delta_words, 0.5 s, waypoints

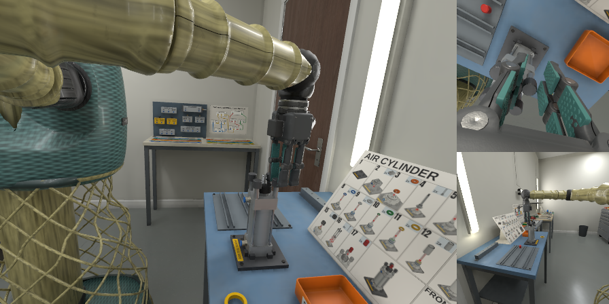R 139 156 464, 0 100 1, 34 1 -94, 26. Base. Camera 376, 1 22 97, 100 -6 0

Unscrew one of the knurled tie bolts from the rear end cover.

R left 3 up 1 near 18 cw 59 B500500500
